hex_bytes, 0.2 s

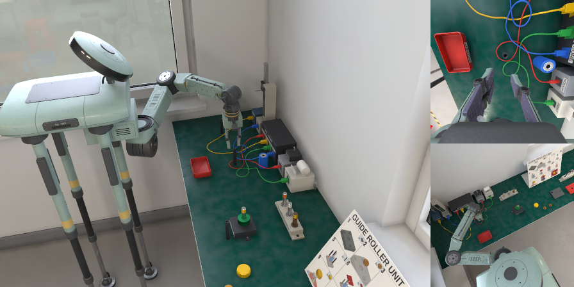R 26 1014 1497, 1 100 0, 99 -1 11, 34. Base. Camera 1175, -3 56 83, 100 6 0

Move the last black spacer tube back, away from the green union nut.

5B47837DA81480E8F3B73800800800
